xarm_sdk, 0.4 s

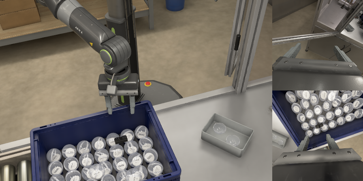R 319 -683 277, 3 -8 -100, -89 -46 2, 57. L 339 298 171, 71 -53 -45, -48 -84 24, 110. Camera 716 -1208 982, -39 61 -69, 87 48 -7
right.set_servo_cartesian([319.0, -682.6, 276.6, 179.1, -4.9, -62.2])
right.set_gripper_position(441)
left.set_servo_cartesian([338.9, 297.5, 171.1, 152.3, -59.1, -5.3])
left.set_gripper_position(850)

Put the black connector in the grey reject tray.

right.set_servo_cartesian([315.5, -701.2, 250.4, 179.6, -2.6, -48.6])
left.set_servo_cartesian([338.9, 297.8, 170.7, 152.2, -59.2, -5.2])
